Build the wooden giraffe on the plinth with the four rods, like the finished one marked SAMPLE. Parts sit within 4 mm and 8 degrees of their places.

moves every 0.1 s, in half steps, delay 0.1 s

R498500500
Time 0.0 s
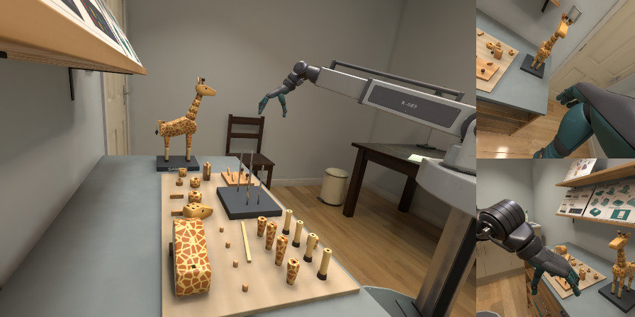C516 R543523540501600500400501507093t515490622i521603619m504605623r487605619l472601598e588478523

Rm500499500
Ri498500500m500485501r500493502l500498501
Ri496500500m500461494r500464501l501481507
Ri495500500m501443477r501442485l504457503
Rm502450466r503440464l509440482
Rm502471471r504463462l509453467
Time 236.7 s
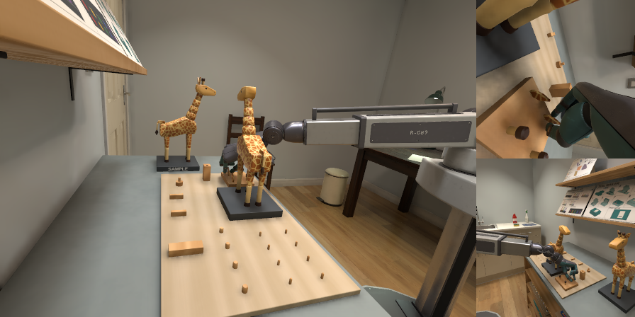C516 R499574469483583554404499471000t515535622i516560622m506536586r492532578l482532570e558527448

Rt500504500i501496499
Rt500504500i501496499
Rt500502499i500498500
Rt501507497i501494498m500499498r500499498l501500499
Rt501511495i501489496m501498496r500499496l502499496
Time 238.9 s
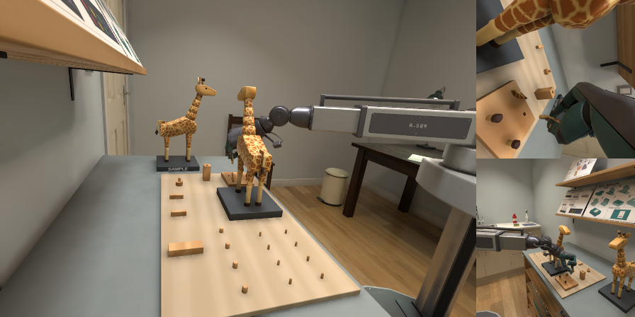C516 R501560469476584549407496462000t515539621i518554621m507532571r492528564l483531556e563513453

R534420506491464506500
R534424504490464509500
R532428502490464509500
R529432501491464506500t503511496m500500499
R526434498491464506500
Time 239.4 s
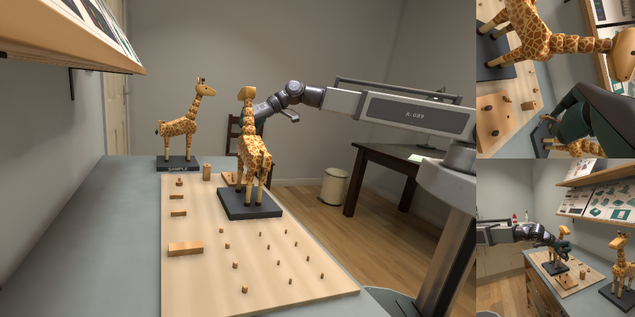C516 R510536469455584529427485433000t515539621i518554621m507532571r492528564l483531556e574498466

R524434496491464506500
R521434493492464508500
R516434490492464508500
R511436487491464506500
R506436484491464506500
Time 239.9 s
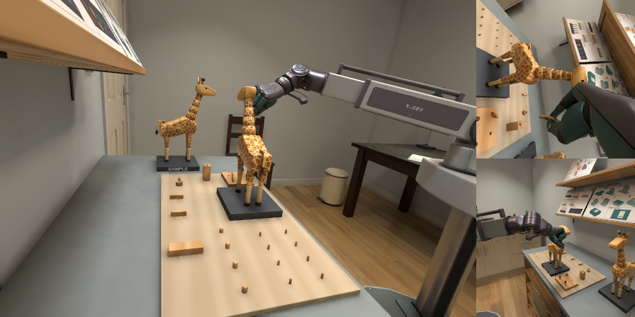C516 R516519466444582509451476416000t516539621i518554621m507533570r492528564l483531556e577485477

R501434479492462508500
R496434476494462508500
R489432472494464508500
R481434466492464508500
R473438457492464508500
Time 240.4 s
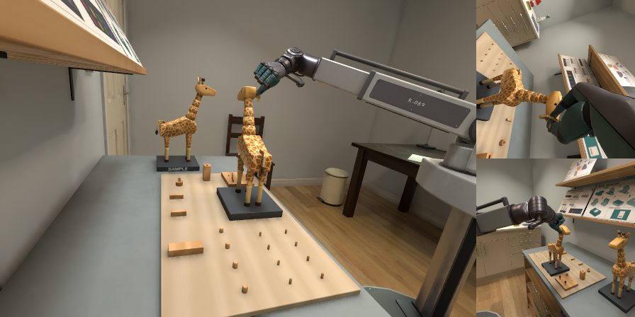C516 R516498459439577482487468406000t516539621i518554621m507533570r492528564l483531556e569473483

R465444451494466508500
R462460448494472508500
R463478450495476505500
R471500460497482505500
R479514474497490503500
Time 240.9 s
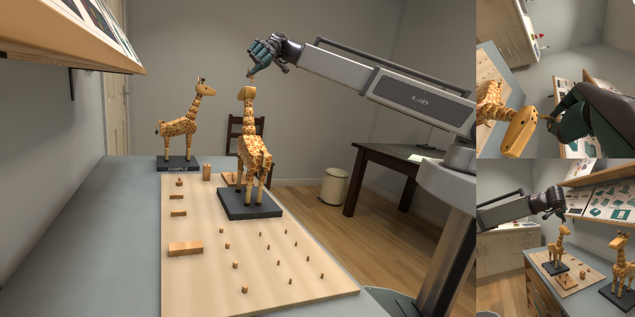C516 R509486446441571462514463408000t516539621i518554621m507533570r492528564l483531556e552465481

R491512488499496502500
R497504497498498500500
hold
R499500502500500500500
R499500502500502500500
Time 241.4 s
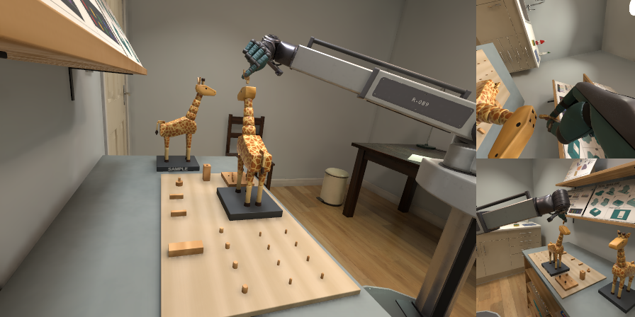C516 R505487441443570456522462410000t516539621i518554621m507533570r492528564l483531556e547467479

R500504502498506499500
R500508500497510495500
R500506500497510495500
R500506500497508497500
R500506500
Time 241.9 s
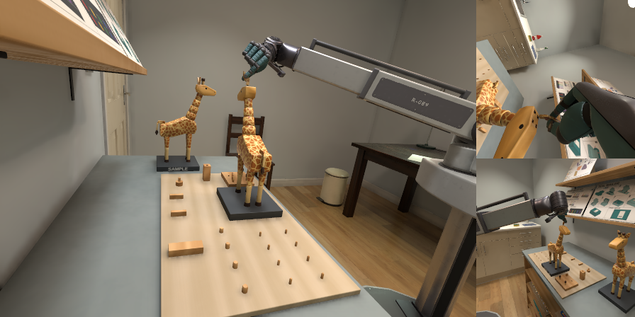C516 R506489441442570459515459410000t516539621i518554621m507533570r492528564l483531556e550469478

R500508500500502500500
R500506502
R499502504
R500502506
R499502504502500500500
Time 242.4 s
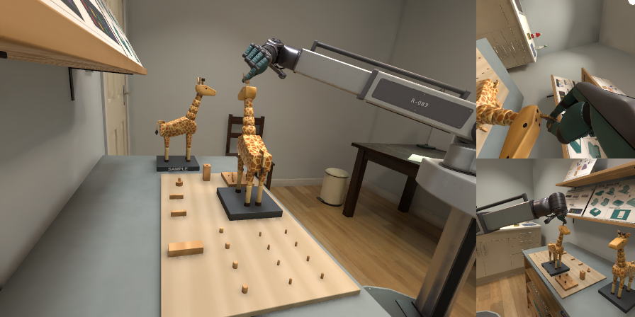C516 R506490441442570459514459410000t516539621i518554621m507533570r492528564l483531556e551470478

R500502500512498497500
R498500492521496495500
R495500489527496493500
R495500489527496493500
R496500491527498493500
